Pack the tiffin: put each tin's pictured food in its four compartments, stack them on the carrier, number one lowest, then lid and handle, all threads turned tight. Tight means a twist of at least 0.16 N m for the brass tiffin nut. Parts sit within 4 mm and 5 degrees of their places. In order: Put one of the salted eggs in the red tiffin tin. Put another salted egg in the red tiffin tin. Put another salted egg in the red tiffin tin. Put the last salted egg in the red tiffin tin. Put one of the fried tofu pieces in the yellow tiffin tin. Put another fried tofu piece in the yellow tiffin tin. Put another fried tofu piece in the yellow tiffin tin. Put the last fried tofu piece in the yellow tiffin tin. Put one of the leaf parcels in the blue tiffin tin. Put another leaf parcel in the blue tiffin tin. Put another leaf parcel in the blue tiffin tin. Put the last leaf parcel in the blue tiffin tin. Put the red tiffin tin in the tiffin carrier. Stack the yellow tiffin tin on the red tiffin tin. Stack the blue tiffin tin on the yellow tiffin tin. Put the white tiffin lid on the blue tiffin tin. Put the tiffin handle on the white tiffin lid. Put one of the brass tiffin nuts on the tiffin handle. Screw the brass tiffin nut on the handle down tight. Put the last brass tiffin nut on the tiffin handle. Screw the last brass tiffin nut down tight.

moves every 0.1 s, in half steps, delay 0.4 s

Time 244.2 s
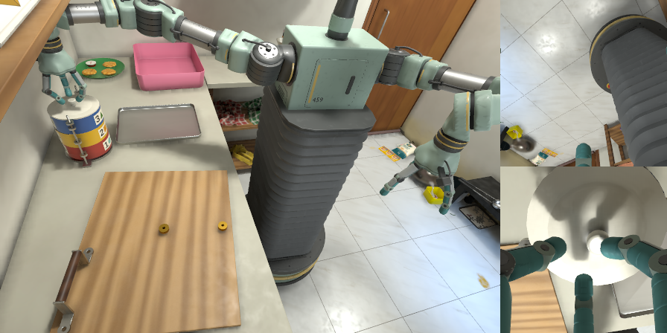C544 R372623443497600500552501586035t500474647i522513647m478513647e434567479 L620622371500600500402500482142t500582647i571459647m429459647e683568403

R559516388493526515500e488528467
R559516388493526515500e486528453
R561516387493524515500e484526440
R561516387493524515500e486524433
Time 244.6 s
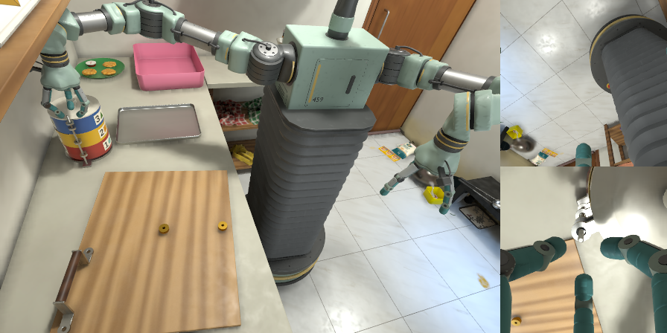C544 R381625423487599500563508577035t500474647i522513647m478513647e433570478 L620622371500600500402500482142t500582647i571459647m429459647e683568403

R558516387490524515500e486526422
R558516387490526515500
R559516388490526515500
R559516388490524515500
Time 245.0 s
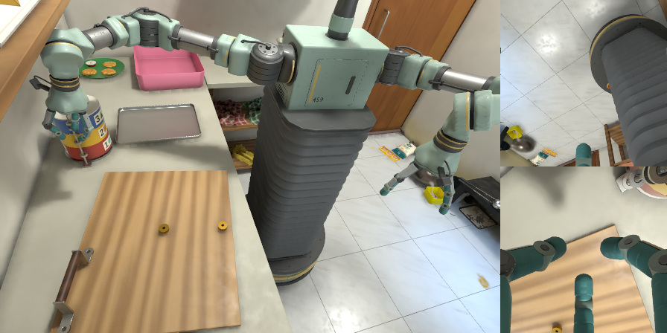C544 R391629402477597498573518566035t500474647i522513647m478513647e431575469 L620622371500600500402500482142t500582647i571459647m429459647e683568403

R559516388490524515500
R559518388488524514500
R559516388487524515500
R559516388487522515500
